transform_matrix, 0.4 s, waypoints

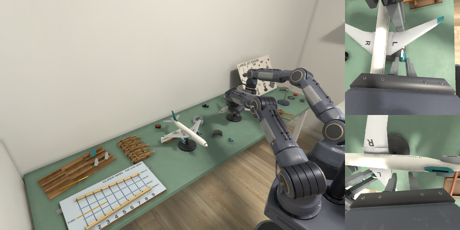R 618 -356 94, -7 24 -97, -1 -97 -24, 31. L 614 -250 88, 11 -53 -84, -98 8 -17, 18. Base. Camera -43 858 848, 65 -55 -53, -65 -76 -1
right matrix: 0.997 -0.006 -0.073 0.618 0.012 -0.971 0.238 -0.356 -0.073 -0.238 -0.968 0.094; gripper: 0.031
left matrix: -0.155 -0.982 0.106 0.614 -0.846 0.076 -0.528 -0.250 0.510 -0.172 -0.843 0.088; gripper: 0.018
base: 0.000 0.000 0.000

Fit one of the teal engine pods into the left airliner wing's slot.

right matrix: 0.997 -0.006 -0.073 0.618 0.011 -0.971 0.239 -0.356 -0.073 -0.239 -0.968 0.094; gripper: 0.032
left matrix: -0.152 -0.983 0.101 0.613 -0.843 0.075 -0.533 -0.252 0.516 -0.166 -0.840 0.088; gripper: 0.012
